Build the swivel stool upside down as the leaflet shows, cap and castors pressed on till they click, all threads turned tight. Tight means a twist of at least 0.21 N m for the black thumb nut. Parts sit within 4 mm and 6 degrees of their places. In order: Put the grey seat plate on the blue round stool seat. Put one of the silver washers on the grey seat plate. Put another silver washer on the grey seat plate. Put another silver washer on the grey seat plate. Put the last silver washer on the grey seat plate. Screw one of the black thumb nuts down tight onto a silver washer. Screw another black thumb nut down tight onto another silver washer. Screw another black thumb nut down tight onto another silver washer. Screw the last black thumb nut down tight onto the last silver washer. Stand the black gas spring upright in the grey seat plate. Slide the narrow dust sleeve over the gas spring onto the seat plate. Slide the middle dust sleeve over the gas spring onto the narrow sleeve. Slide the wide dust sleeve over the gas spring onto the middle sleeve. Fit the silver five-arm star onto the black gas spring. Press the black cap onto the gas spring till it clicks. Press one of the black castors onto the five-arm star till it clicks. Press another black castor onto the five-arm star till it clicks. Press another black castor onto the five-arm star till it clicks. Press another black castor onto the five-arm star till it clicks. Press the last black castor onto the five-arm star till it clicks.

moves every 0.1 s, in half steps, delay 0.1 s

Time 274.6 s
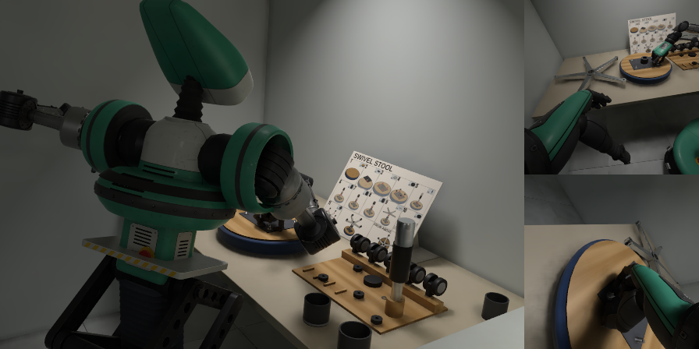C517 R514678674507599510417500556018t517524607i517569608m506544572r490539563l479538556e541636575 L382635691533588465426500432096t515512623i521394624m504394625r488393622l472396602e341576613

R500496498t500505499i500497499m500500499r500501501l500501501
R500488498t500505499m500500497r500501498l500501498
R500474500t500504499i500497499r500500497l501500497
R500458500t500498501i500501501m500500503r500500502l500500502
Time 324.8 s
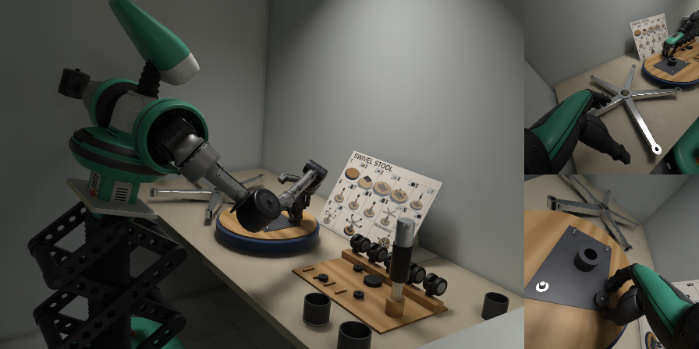C517 R536673691501600500472500596036t512520625i524571625m506571625r491540566l479539559e504632596 L410635794513588454403500474096t515512623i521394624m504394625r488393622l472396602e337576744

R463500490t505505500
R481500475t505507499
R504498462t504507499
R527498475t500501500
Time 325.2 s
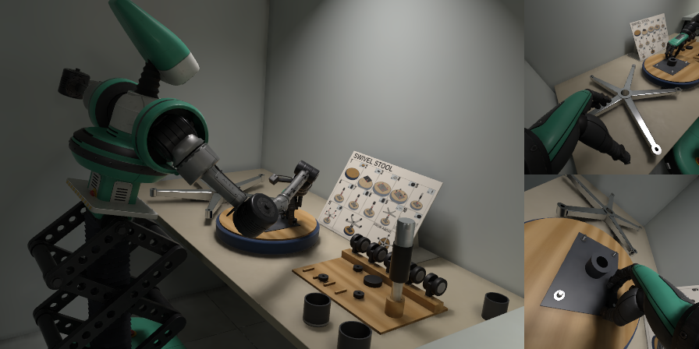C517 R530673688501600500472500596034t515522624i524571625m506571625r491540566l479539559e502634591 L409635794513588454403500474096t515512623i521394624m504394625r488393622l472396602e337576744

R540500498
R551502509m499495499
R547502514t499499500m499494499
R517500525
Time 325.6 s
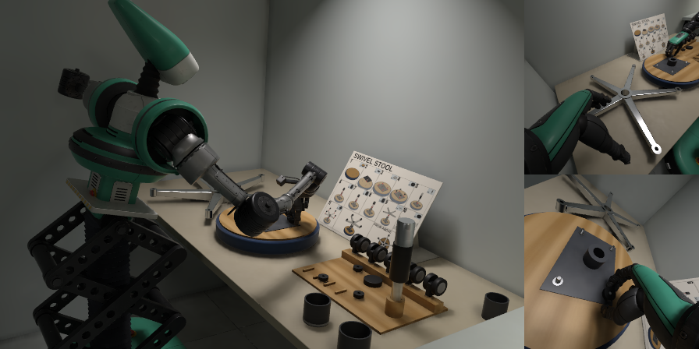C517 R536673686500600500472500596035t516523624i525574626m506572625r491540566l479539559e504633592 L409635795513588454403500474096t515512623i521394624m504394625r488393622l472396602e337576744

R482500533i499495499m501500500
R463498522
R462498502i499500500m500501500
R464500492i500501500
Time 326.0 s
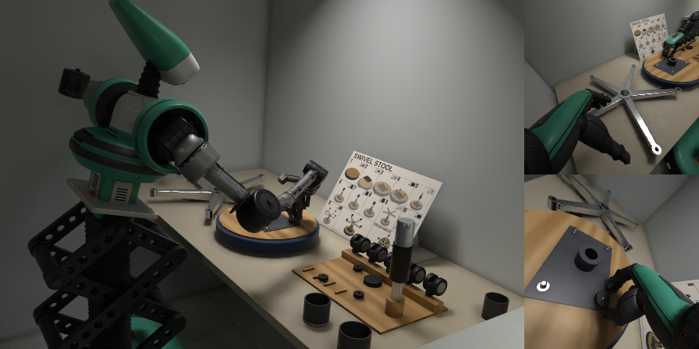C517 R536673691501600500472500596034t513521624i524570625m507570625r491540566l479539559e504633596 L410635794513588454403500474096t515512623i521394624m504394625r488393622l472396602e337576744

R465500490t505505500
R481498475t506507499
R502498464t504507499e500492464
R527500475t500501500
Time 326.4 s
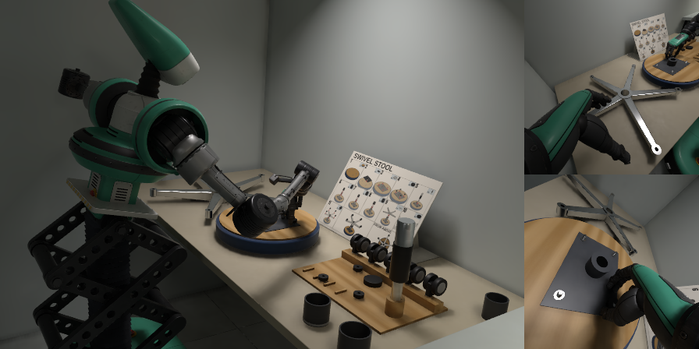C517 R530673688501600500472500596034t515522624i524571625m506571625r491540566l479539559e502634591 L409635794513588454403500474096t515512623i521394624m504394625r488393622l472396602e337576744

R542500496
R551500509
R547500516500500500500t499499500m500494499
R517500525i499495500m500498500
